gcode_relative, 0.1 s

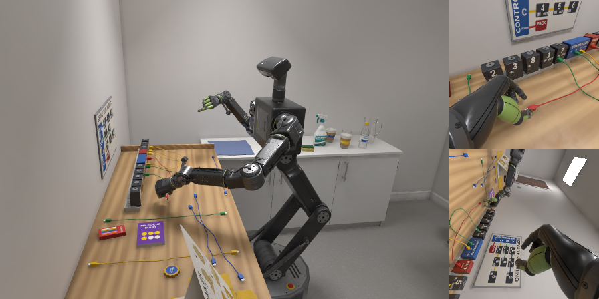R 365 -368 327, 92 10 -38, 2 95 30, 13, tips 14 27 125, 15 66 126, 6 43 74, -10 40 66, -21 39 59. L 597 111 45, -7 -54 -84, -98 21 -5, 13, tips 15 -27 125, 15 -67 126, 6 -44 74, -10 -40 65, -22 -39 59. Base. Camera 623 1499 781, -20 -91 -35, -98 21 3

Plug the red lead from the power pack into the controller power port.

T1 G91 G1 X0.0 Y0.0 Z0.0 A0.0 B0.0 C0.0 S12.9
T2 G91 G1 X0.0 Y0.0 Z0.0 A0.0 B0.0 C0.0 S13.0
